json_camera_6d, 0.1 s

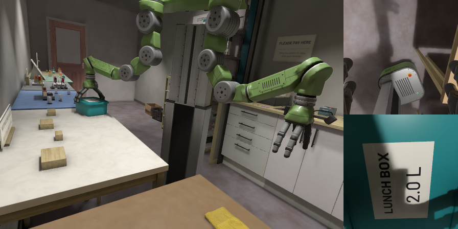R -556 -91 1272, -12 96 25, -65 12 -75, 126, tips 18 -89 136, 18 89 137, -18 88 137, -18 -89 136. L 410 113 642, -11 96 25, -80 6 -59, 126, tips 18 74 147, 18 -74 147, -18 -74 147, -18 74 147. Base. Camera 357, 10 -96 -24
{"right": {"position": [-0.556, -0.091, 1.272], "rotation": [0.750, 0.252, -0.612, -0.651, 0.118, -0.750], "gripper": 0.126, "thumb": [0.018, -0.089, 0.136], "index": [0.018, 0.089, 0.137], "middle": [-0.018, 0.088, 0.137], "ring": [-0.018, -0.089, 0.136]}, "left": {"position": [0.410, 0.113, 0.642], "rotation": [0.584, 0.264, -0.768, -0.805, 0.063, -0.591], "gripper": 0.126, "thumb": [0.018, 0.074, 0.147], "index": [0.018, -0.074, 0.147], "middle": [-0.018, -0.074, 0.147], "ring": [-0.018, 0.074, 0.147]}, "base": [0.000, 0.000, 0.000]}

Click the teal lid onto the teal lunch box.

{"right": {"position": [-0.555, -0.075, 1.275], "rotation": [0.752, 0.239, -0.615, -0.651, 0.118, -0.750], "gripper": 0.126, "thumb": [0.018, -0.064, 0.147], "index": [0.018, 0.048, 0.150], "middle": [-0.018, 0.051, 0.149], "ring": [-0.018, -0.055, 0.149]}, "left": {"position": [0.408, 0.111, 0.642], "rotation": [0.584, 0.262, -0.768, -0.805, 0.066, -0.590], "gripper": 0.126, "thumb": [0.018, 0.074, 0.147], "index": [0.018, -0.074, 0.147], "middle": [-0.018, -0.074, 0.147], "ring": [-0.018, 0.074, 0.147]}, "base": [0.000, 0.000, 0.000]}
